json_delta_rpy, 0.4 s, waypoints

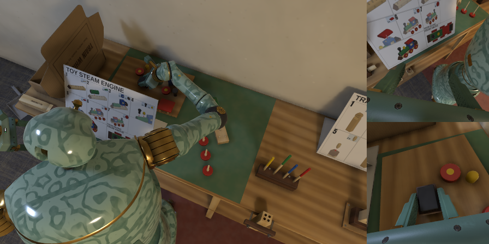R 572 -318 41, 52 47 -71, 68 -73 0, 37. L 369 143 218, -5 -71 -70, -100 7 0, 84. Base. Camera -233 -185 1131, 42 -18 -89, -40 -91 -1

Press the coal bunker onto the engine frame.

{"right": {"position": {"x": -1.4, "y": 0.3, "z": 4.8}, "rotation": {"roll": 0.2, "pitch": -0.1, "yaw": 0.3}, "grip": 0.25}}
